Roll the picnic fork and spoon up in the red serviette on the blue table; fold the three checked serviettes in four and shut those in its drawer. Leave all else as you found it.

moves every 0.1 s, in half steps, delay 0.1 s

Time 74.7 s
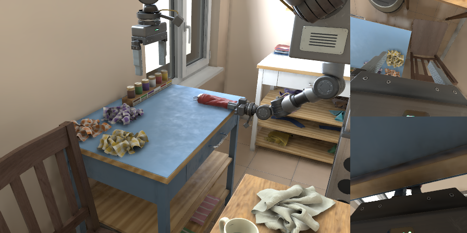C525 R559650609413500550450494414012e658604546 L481562469500600500448500414110e512463423

R511500494
R511500494
R509500495
R509500495
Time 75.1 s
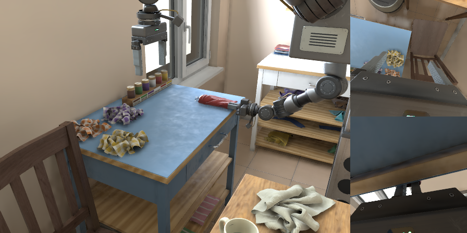C525 R561650608413500550450494414013e660604545 L481562469500600500448500414110e512463423

R509500495
R507500495
hold
hold
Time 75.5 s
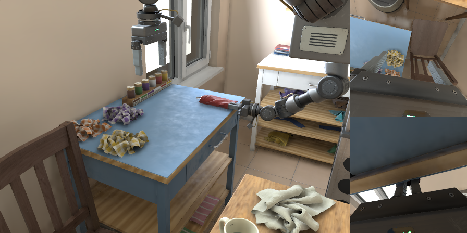C525 R563650607413500550450494414013e661604544 L481562469500600500448500414110e512463423

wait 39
R506500497
R509500495
R513498494
R513498494
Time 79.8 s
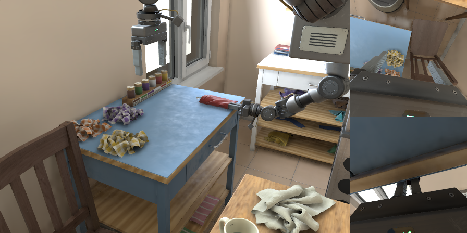C525 R564650606413500550450494414012e662604543 L481562469500600500448500414110e512463423

R511500492
R511500492502500500500
R511500494
R511500494
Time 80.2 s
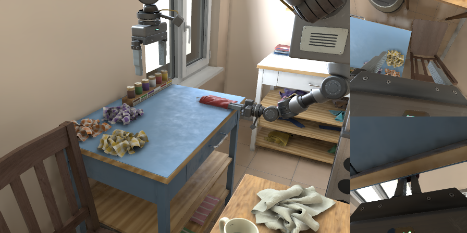C525 R566650605413500550450495413012e664603542 L481562469500600500448500414110e512463423

R511500494
R511500494
R513500494
R513496494
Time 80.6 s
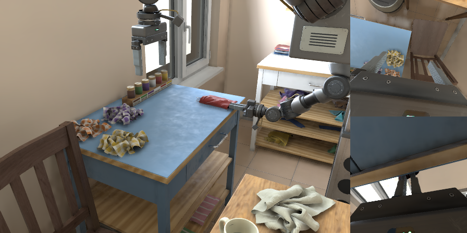C525 R568650604413500550450495413012e666602541 L481562469500600500448500414110e512463423

R515486492e527494492
R517474489e534490487
R521468489e538488482
R519468489e531488481
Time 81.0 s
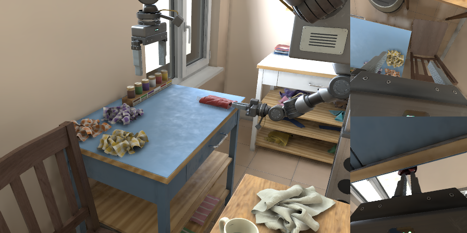C525 R571648602413500550450495413012e671601539 L481563469500600500448500414110e512463423

R511480494
R504494497
hold
hold
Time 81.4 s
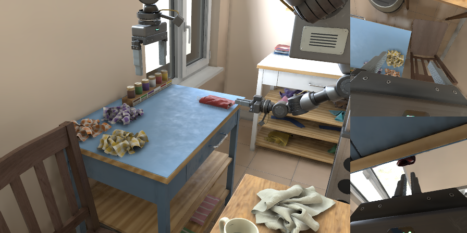C525 R574642600413500550450495413012e675600536 L481562469500600500448500414110e512463423

hold
R500500500537500478540
R500500500576500456540
R500500500591500447540
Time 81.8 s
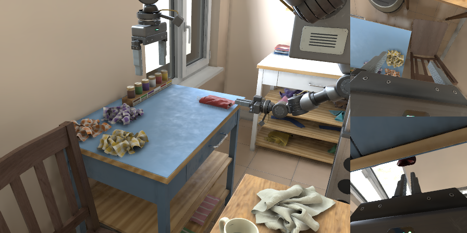C525 R574642600413500550450507414012e675600537 L481562469500600500448500414110e512463423

R500500502591500447540
R500500500591500447540
R500500500591500447531e519502531
R502500500591500447500
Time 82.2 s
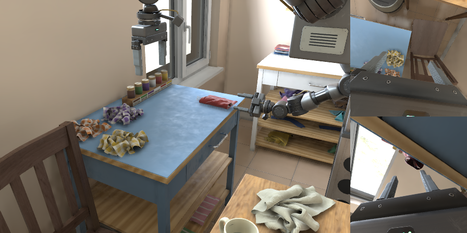C525 R574643600413500550467576443068e679600542 L481562469500600500448500414110e512463423

R502500500591500447500
R500500500591500447500
R500500500591500447500
R500500500591500447500
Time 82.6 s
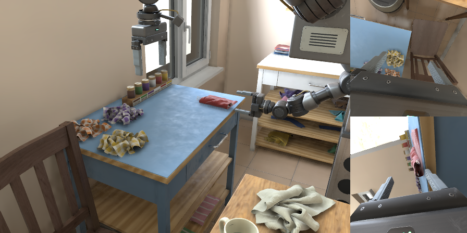C525 R574643600413500550503600506084e683601549 L481562469500600500448500414110e512463423

R500500500589500448500
R498500500591500445500e506502540
R498498500591500447500
R500500502591500447500
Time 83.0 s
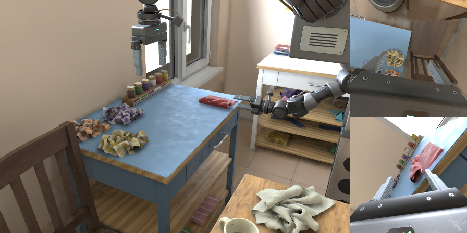C525 R574643600413500550534573559084e684601556 L481562469500600500448500414110e512463423

R500500500589500448500
R500500500591500447500
R500500500591500447500
R500500500591500447500
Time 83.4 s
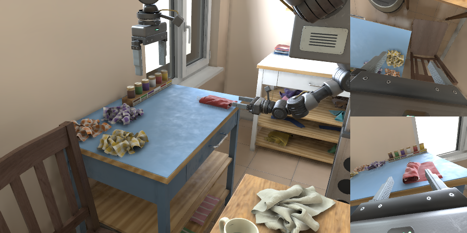C525 R574643600413500550550493586084e684601563 L481562469500600500448500414110e512463423

R500500500591500447500
R500500500591500447500
R500498500589500448500
R500500500591500447500
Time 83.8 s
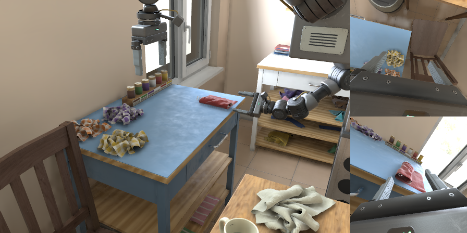C525 R574643600414500550533425557084e683602569 L481562469500600500448500414110e512463423

R500500500591500447500
R500500500591500447500
R500500500591500447500
R500500502591500447500e485500533
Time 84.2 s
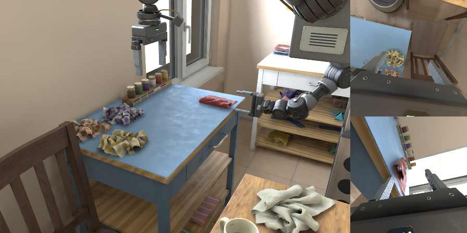C525 R574643600414500550497400495084e682602575 L481562469500600500448500414110e512463423

R500500500591500447500
R500500500591500447500
R500500500591500447500
R500500500591500447500
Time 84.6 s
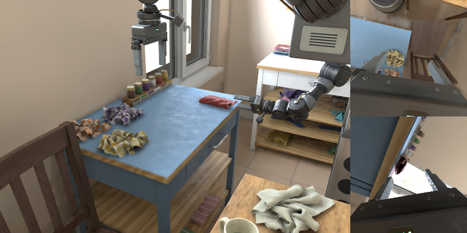C525 R574643600414500550462435435084e679602581 L481562469500600500448500414110e512463423

R500498500585500450500
R500500500554500469500
R500500500
hold
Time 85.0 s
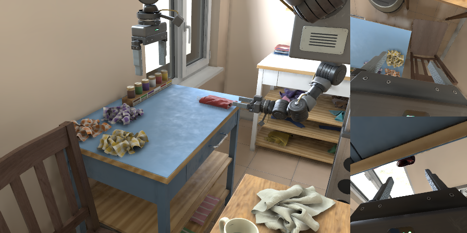C525 R574643600414500550450494414084e676602584 L481562469500600500448500414110e512463423

hold
R473496510507506495500
R448494520513514490500
R443496525509510493500
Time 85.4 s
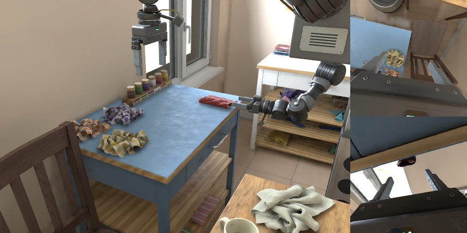C525 R573642601414500552448498414084e674602584 L481562469500600500448500414110e512463423

R453500525504504497500
R458500529
R462502526
R474512516
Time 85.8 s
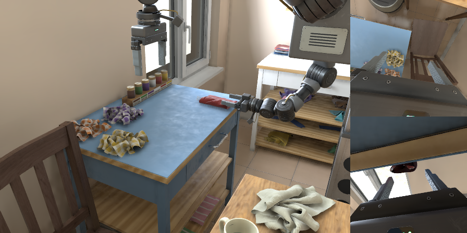C525 R562642606417500556444503417084e665604583 L481563469500600500448500414110e512463423

R491524505
R498530500
R500528500
R500518500
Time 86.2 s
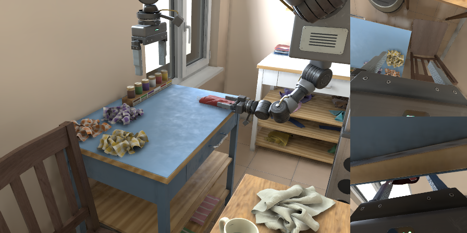C525 R558646609417500556444503417084e660605582 L481563469500600500448500414110e512463423

hold
hold
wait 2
R500502500
R500504500
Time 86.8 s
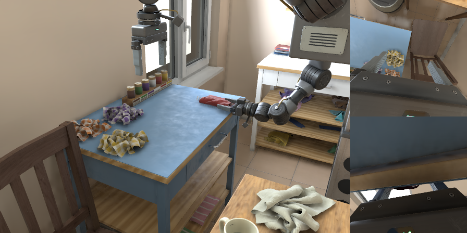C525 R558648609417500556444503417084e658605580 L481562469500600500448500414110e512463423

R500504500
R500504500
R500504500
R500504500
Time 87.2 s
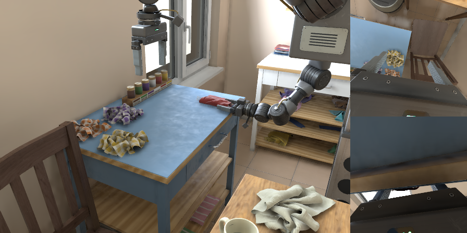C525 R558649609417500556444503417084e658605580 L481562469500600500448500414110e512463423

R500504500
R500504500
R500506500
hold
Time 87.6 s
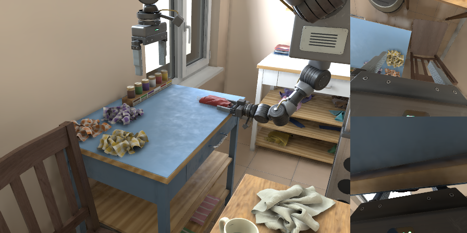C525 R558650609417500556444503417084e657605579 L481562469500600500448500414110e512463423

R502504500
R500500500
hold
hold
hold
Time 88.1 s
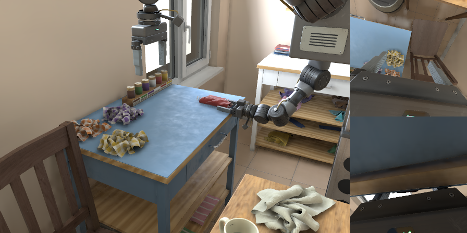C525 R558651609417500556444503417084e657605579 L481562469500600500448500414110e512463423

hold
hold
R502500502502500500492
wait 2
R500500500
R500500500500500500492
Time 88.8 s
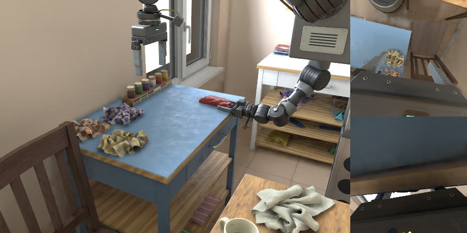C525 R558651609417500556444504417076e657605579 L481562469500600500448500414110e512463423

hold
hold
hold
R500500500500500500492
hold
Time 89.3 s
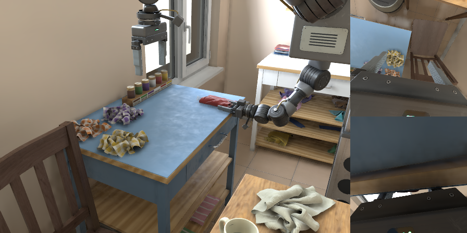C525 R558651609417500556444504417068e657605579 L481562469500600500448500414110e512463423

hold
hold
R500498500500500500492
hold
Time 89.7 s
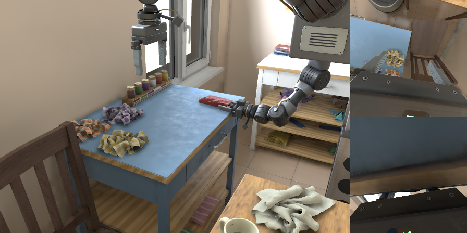C525 R558651609417500556444504417060e656605579 L481562469500600500448500414110e512463423

hold
hold
hold
hold
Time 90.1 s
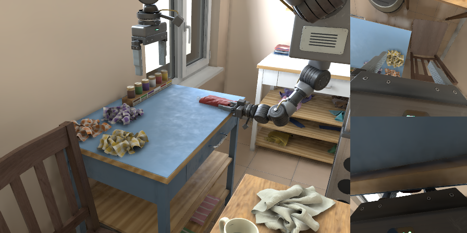C525 R558650609417500556444504417052e657605579 L481562469500600500448500414110e512463423

hold
hold
hold
hold
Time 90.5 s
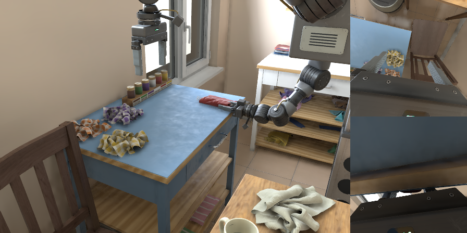C525 R558650609417500556444504417052e657605579 L481562469500600500448500414110e512463423

hold
hold
hold
hold
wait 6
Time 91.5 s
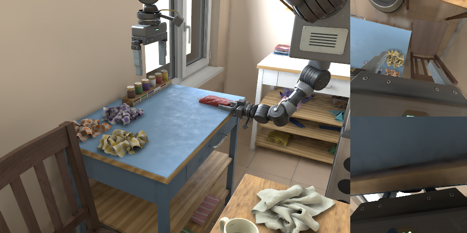C525 R558650609417500556444504417052e657605579 L481562469500600500448500414110e512463423

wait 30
R500500500500500500492
hold
hold
hold
